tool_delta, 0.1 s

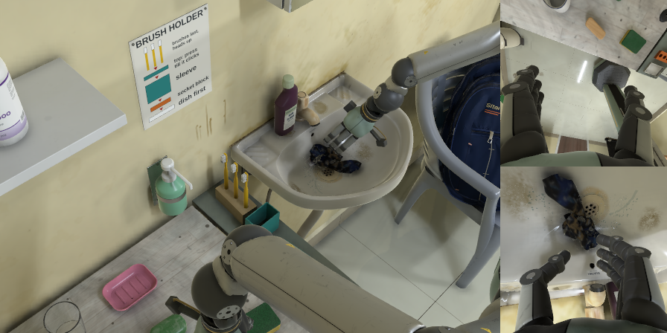R 272 1180 1147, -42 89 20, -59 -10 -80, 40, tips 0 -30 145, 23 28 147, 0 28 146, -23 28 147. L -31 921 383, 0 100 0, 53 0 85, 126, tips 0 76 145, 23 -74 147, 0 -74 147, -23 -74 147. Base. Camera 1259, 1 75 66, 100 -1 0

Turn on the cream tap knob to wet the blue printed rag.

R515497517510511508499t500500500i500499500m500500500r500500500 L500500500 B500500500
